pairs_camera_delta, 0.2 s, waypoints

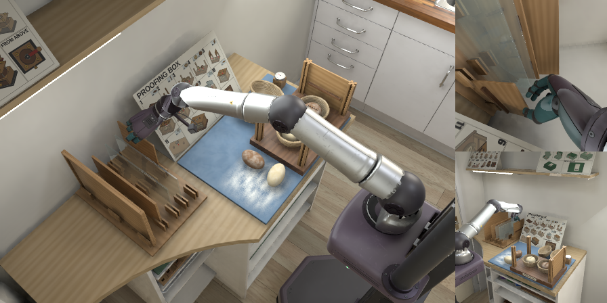R -297 -61 1377, -50 12 86, -62 64 -44, 22, tips 15 28 125, 24 65 125, 6 65 125, -10 40 66, -22 39 59. Base. Camera 1283, -1 -57 -82

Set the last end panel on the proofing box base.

position x=-3 y=+11 z=+21 grip=-1 thumb thumb_x=+0 thumb_y=+0 thumb_z=+0 index index_x=+0 index_y=-1 index_z=+0 ring ring_x=+0 ring_y=+0 ring_z=+0 little little_x=+0 little_y=+0 little_z=+0 | base forward=+0 left=+0 turn_left=+0.0
